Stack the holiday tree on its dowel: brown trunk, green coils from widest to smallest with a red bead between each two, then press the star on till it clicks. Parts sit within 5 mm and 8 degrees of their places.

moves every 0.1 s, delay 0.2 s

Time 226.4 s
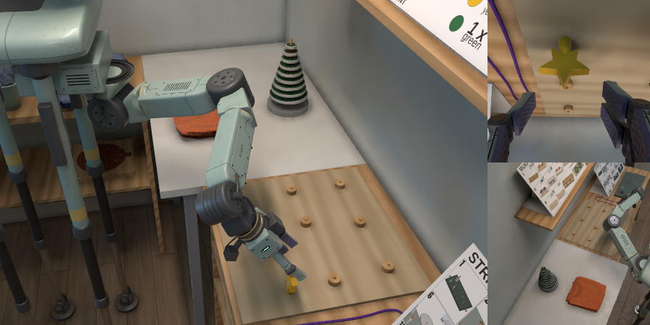C537 R527702435559579516475499597074e494647516

R501500500
R501501500
R500507500499502500500
R499513500499504500500
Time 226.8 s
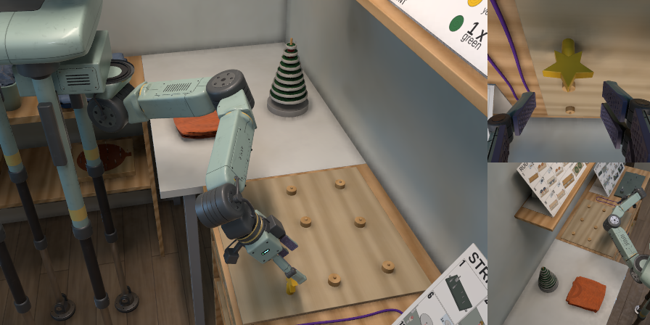C537 R527702435560579515475500597074e494647515

R500515500500503500500
R500514500
R500511499
R500506499
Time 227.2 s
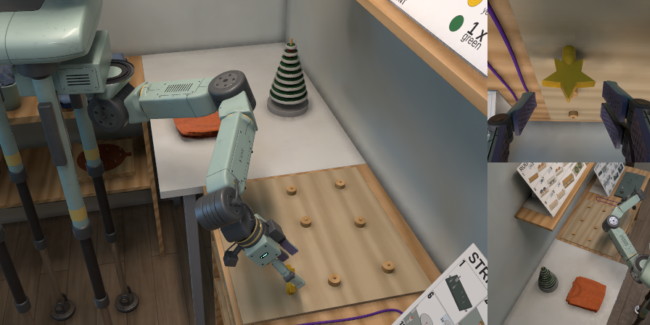C537 R527706435560579513479500598074e495649517

R500502500
hold
R500500500500500500474
hold
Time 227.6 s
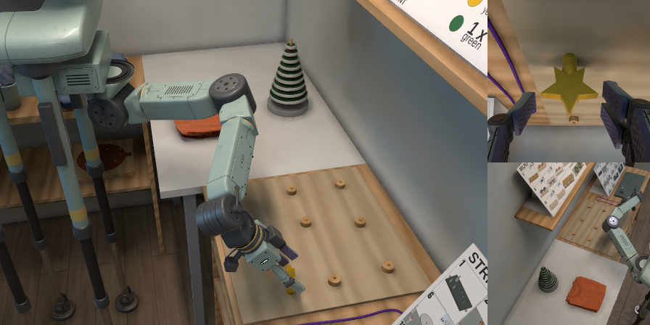C537 R527710434560579513479500598074e495650516

hold
hold
hold
hold
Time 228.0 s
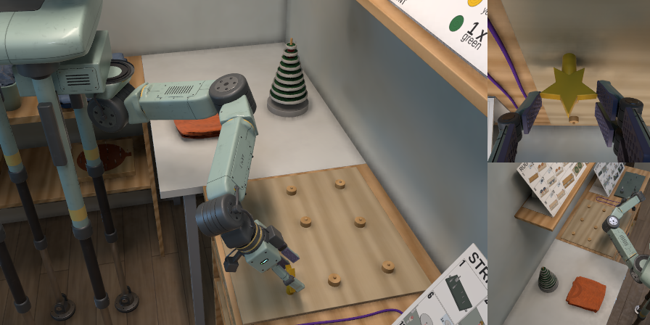C537 R527710434560579513479500598060e495650516

hold
hold
hold
hold
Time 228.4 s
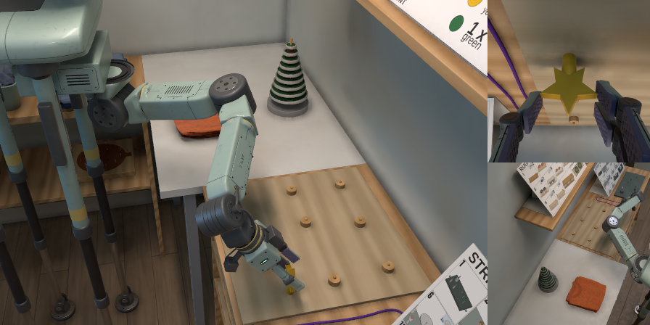C537 R527710434560579513479500598059e495650516

R500488500
R500476502
R500470509
R501475520e504488521
R502476534
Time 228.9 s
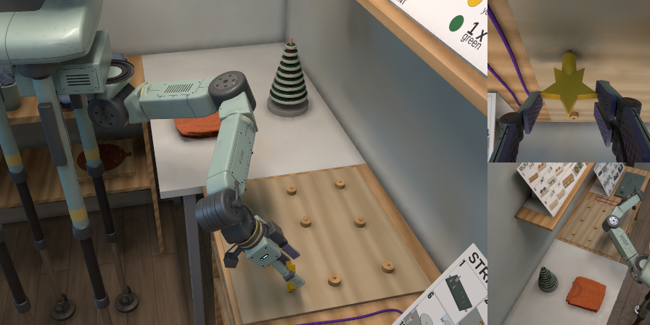C537 R527705435560579513479500598059e494648517

R502477545
R502478551
R503479553
R503482553
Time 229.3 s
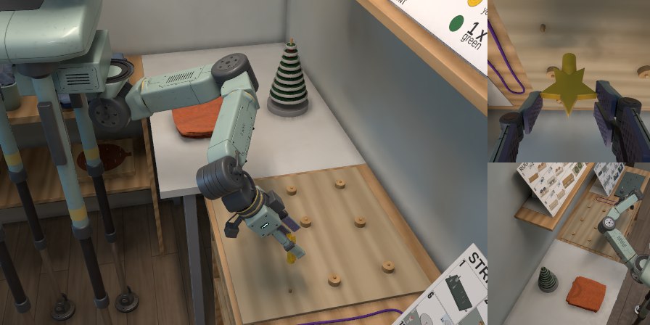C537 R527694447560579512479501598059e496641530

R503482554
R502483554e494494552
R502483554501498500500e497507551
R503484554e495510550
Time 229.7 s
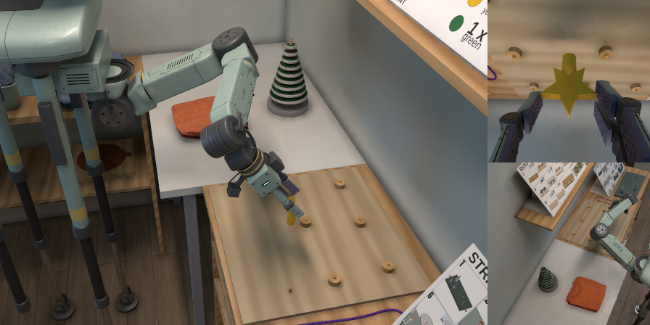C537 R528687466560579512479501598059e496635552

R503484555e489505552
R503485554
R503485554500499501500
R503486554500498501500
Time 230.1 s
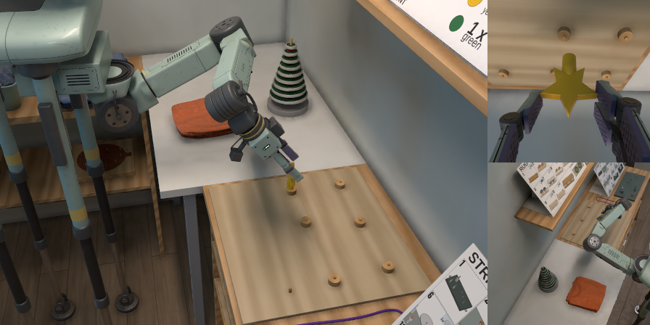C537 R529679492561579513478500598059e493637574

R503486553
R503486554e474508545
R503486554e469504543
R503486556501499500500e465503541
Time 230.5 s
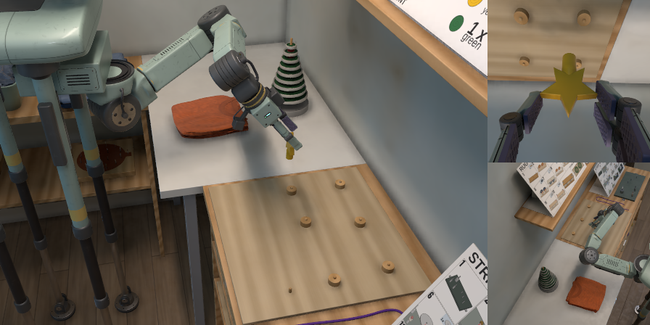C537 R530674511560579514477501597059e483637595

R503486555
R503487553500499500500
R504487553
R503486554500498500500
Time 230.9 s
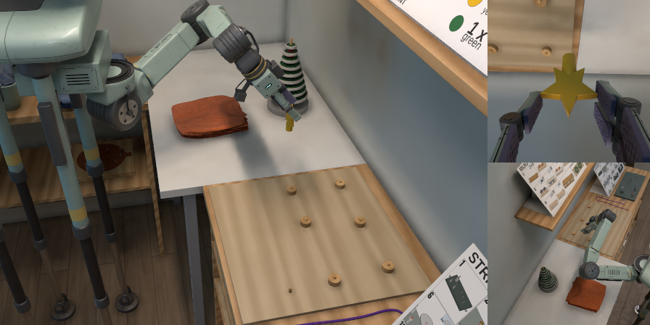C537 R532668534560579514477500597059e469640612

R503487554
R503487553501499500500e472514521
R503488554e474515518
R503488554
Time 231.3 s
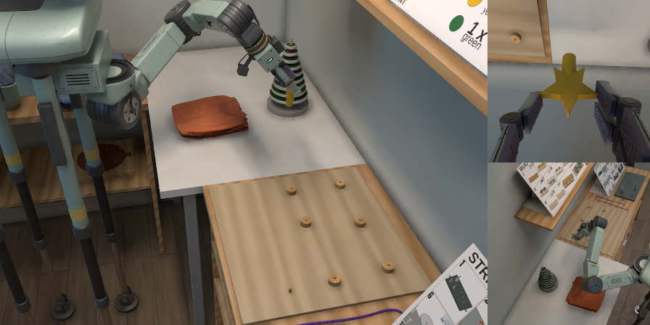C537 R533662557560579515475501597059e455645624

R504488555
R504487554500499500500
R504488554
R504489553
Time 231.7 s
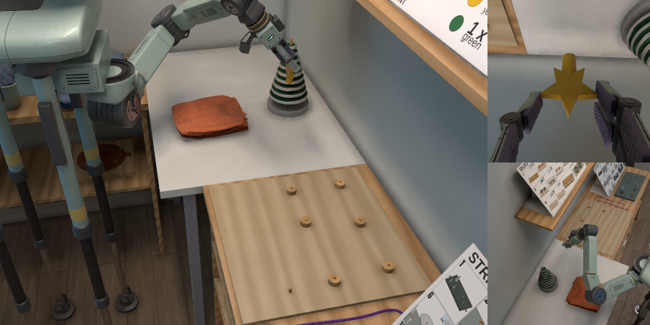C537 R535656583559579515475500597059e444651631

R504489554501499499500e485508506
R504489554e490507504
R504489555
R505490552
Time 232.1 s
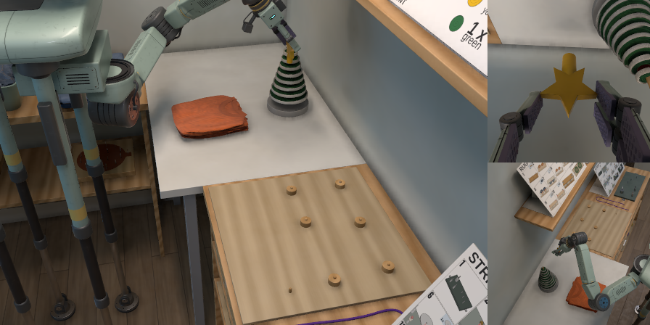C537 R536652602559579515475501597059e437654635

R505492547
R505494540
R504496532
R504498521
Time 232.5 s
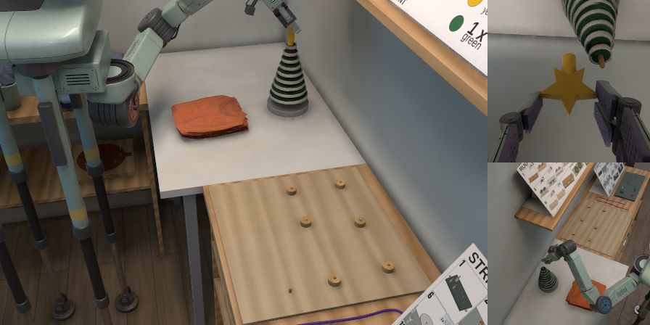C537 R538647627559579516474500597059e434655635

R503499513
R502500506
hold
hold
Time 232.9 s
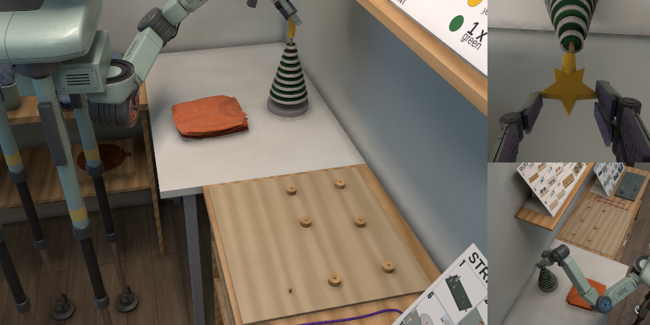C537 R540646637560579516474500597059e434655635

hold
R500501499
R500503499
R500506500
R500508500
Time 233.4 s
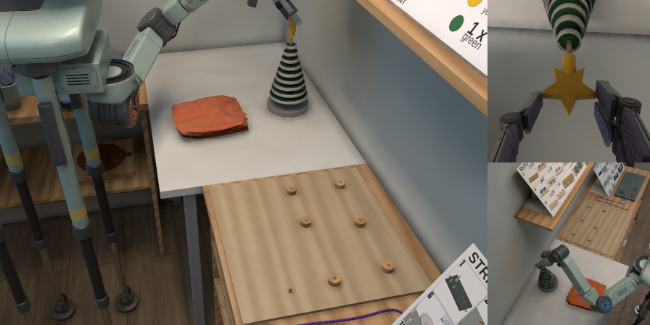C537 R540646638560579516474500596059e434655635

R500511500
R500512500
R500510500
R500505500499500500513
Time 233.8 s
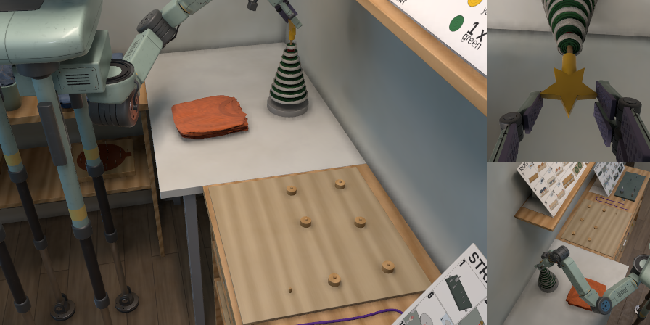C537 R540649637560579516474500596059e433657636

hold
hold
hold
hold
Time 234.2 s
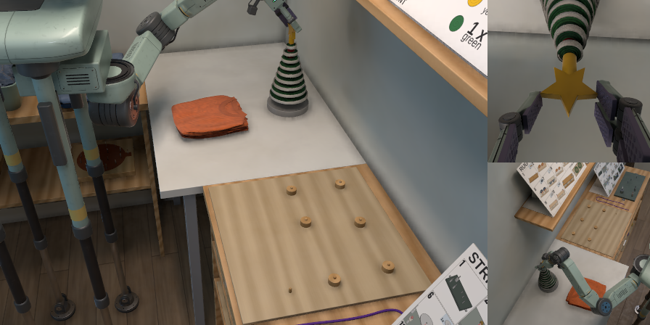C537 R540652637560579516474500596060e432659637

hold
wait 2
R499501500503501497500
R498502499506501494500
R497504499508502491500e486519505
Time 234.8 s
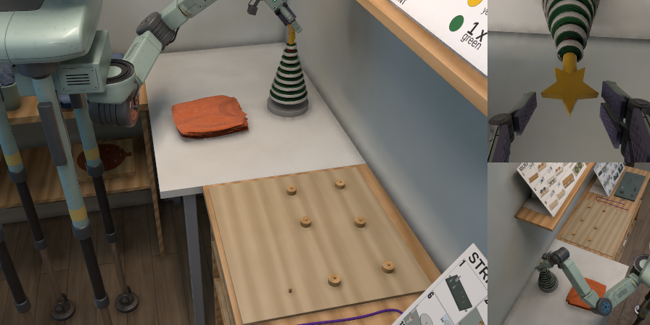C537 R540652637560579516474500596072e432659637

R498504499510502488500
R498504500511502487500
R498503500511502487500
R498504500511503488500
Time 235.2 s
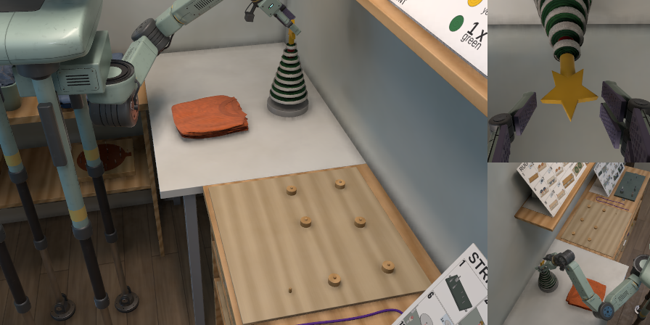C537 R539653637569569523476493597072e426666638

R499505500510503488500
R499504500510503487500
R499504500510502487500
R500504501510502488500
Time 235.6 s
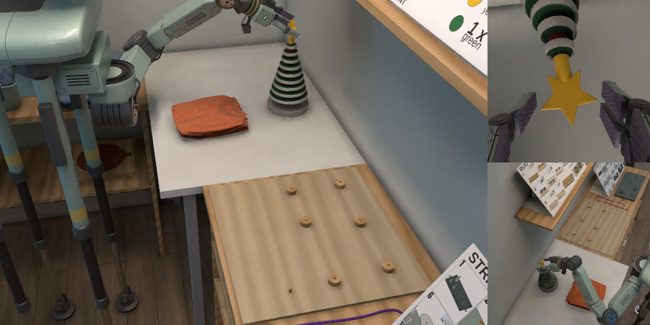C537 R539655637580553529477483596072e418676640

R500503501509502490500e486521497
R500503501507502492500e484512498
R500501500505501494500e486505499
R500501501503500497500
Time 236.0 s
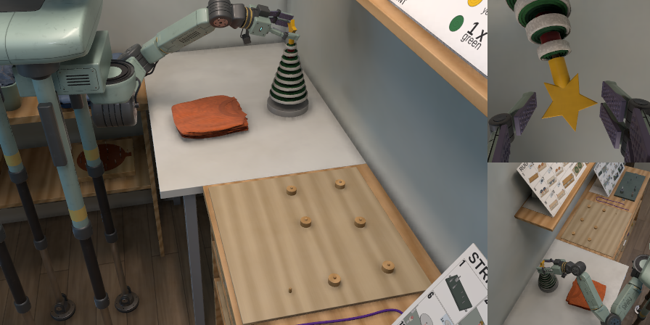C537 R538656637589532533476472593072e412687639

R500500500
hold
R500500500500500500462
R500500500
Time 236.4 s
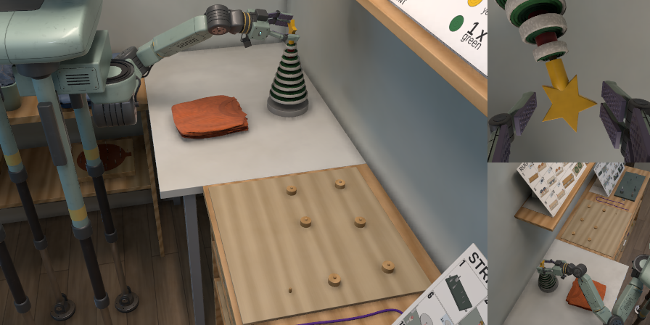C537 R538657638591525534475469592072e408688638

hold
hold
hold
hold
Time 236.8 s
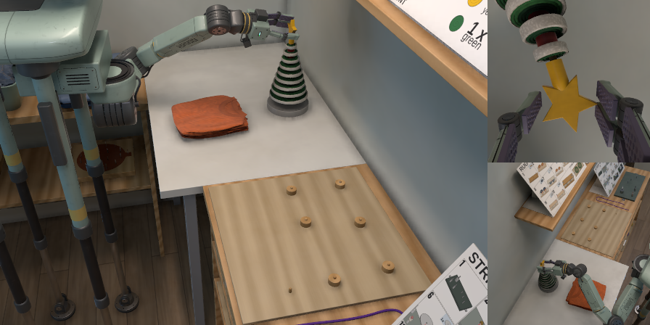C537 R538657637591525534475469592057e408688638

hold
hold
hold
hold
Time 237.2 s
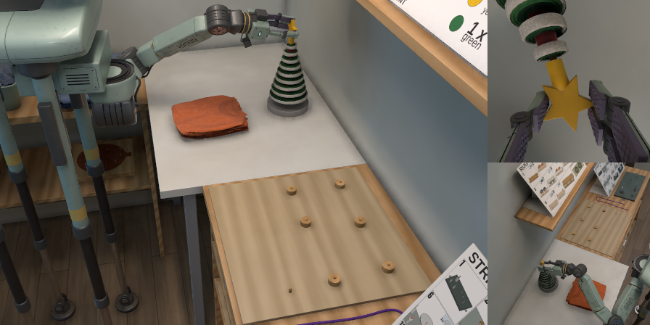C537 R538657637591525534475469592045e408688638

hold
hold
R500502500e496494501
R500504500499500502500e495489501
R500507500499500503500e494486501
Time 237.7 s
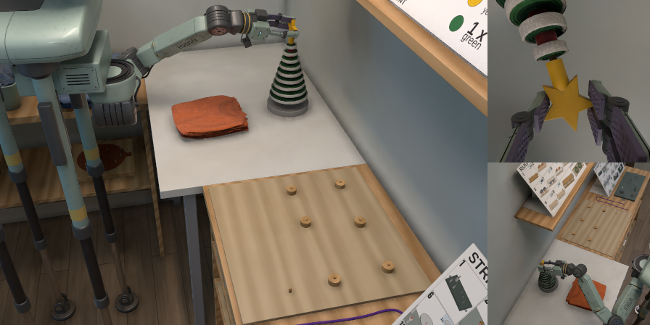C537 R539657637591524534474469592044e408689638

R501509501499500504500e495486501
R501511501499500504500e496491501
R501512501
R501512501498500504500
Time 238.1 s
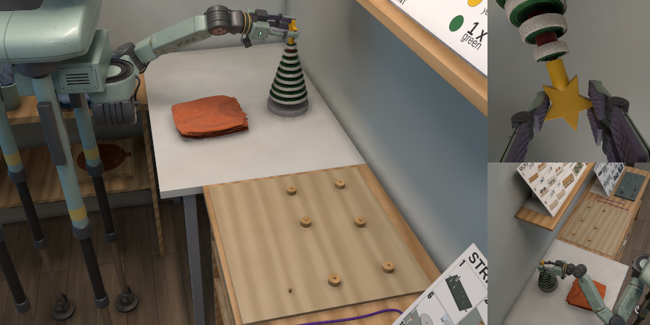C537 R539657638591525533475469592044e406685639

R501511500
R500509500499500504500
R500506500499500503500
R499503500499500502500
R499501500
R499499500499500501500
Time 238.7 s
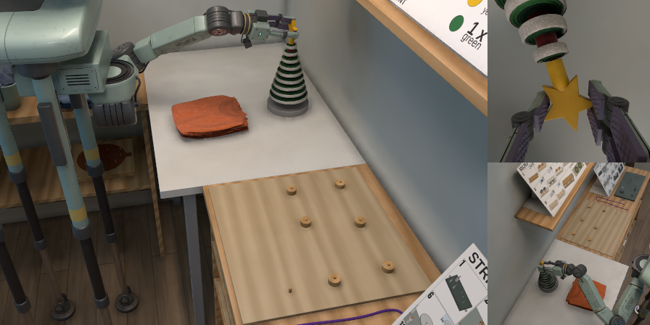C537 R539657638591524533475469592043e406684639

R499498500
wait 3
R498498499
R498496499
hold
R498496499
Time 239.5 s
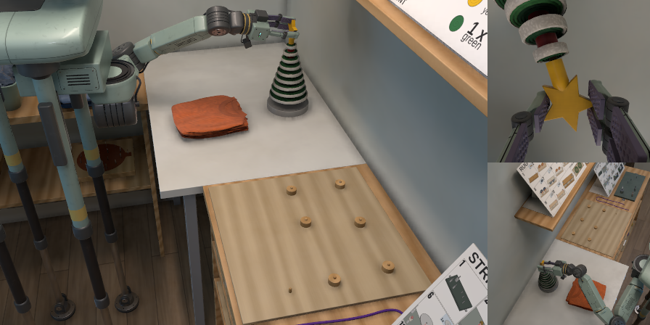C537 R539657638591524533475469592043e405684639

hold
hold
hold
R498497500500500500533
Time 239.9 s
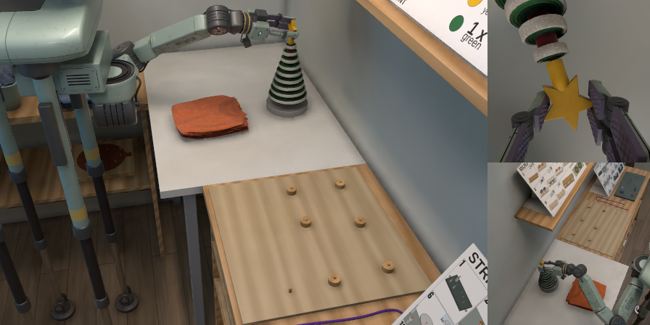C537 R538657638591525533475469592043e405684639

R498498500
hold
R498498499
R494499497
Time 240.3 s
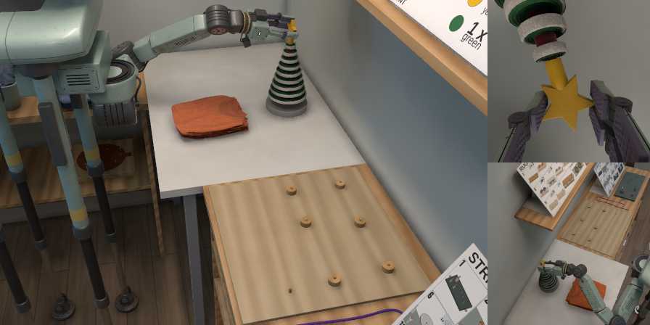C537 R538657638591525533475469592048e405683639

R487500495
R477498492
R468496488
R458497484
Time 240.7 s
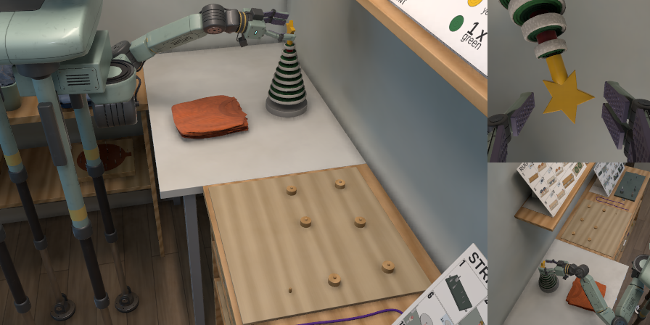C537 R534655636591525533475469592077e403683639

R451497482e459508489
R453498483
R462499486
R473500489
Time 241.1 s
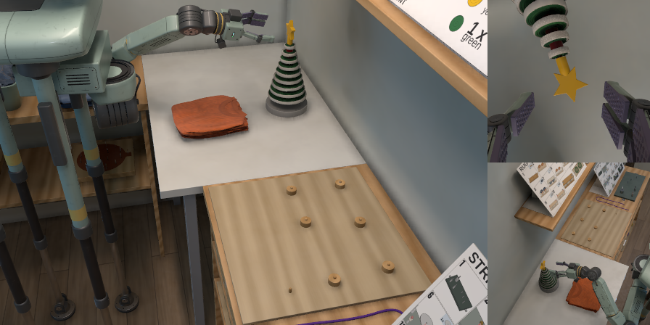C537 R519654630591524534474469592077e389684636

R482500493
R491500497
hold
R500501500
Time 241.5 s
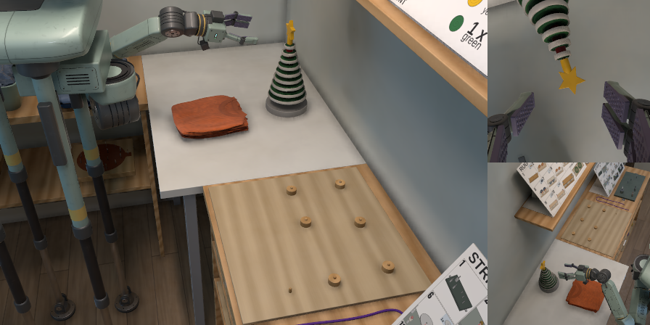C537 R505653625591524533475469592077e378686631

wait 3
R500501500
R501502500
hold
hold
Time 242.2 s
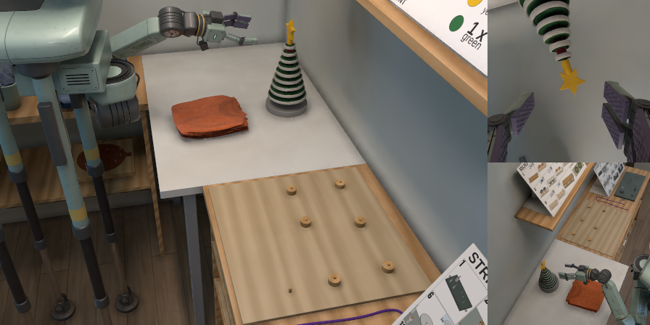C537 R505654625591525533475469592077e377687631

hold
hold
hold
hold
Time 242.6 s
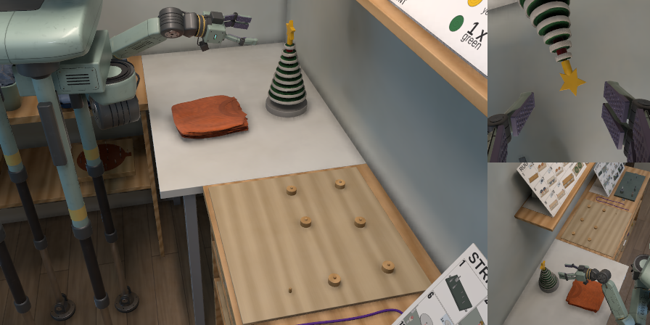C537 R506654625591525533475469592077e378687631

hold
hold
hold
hold
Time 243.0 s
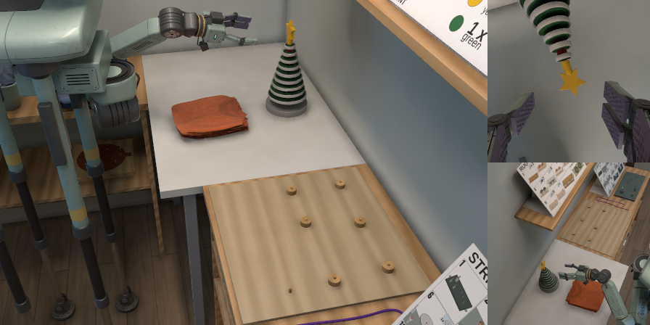C537 R506654625591525533475469592077e378687631

done
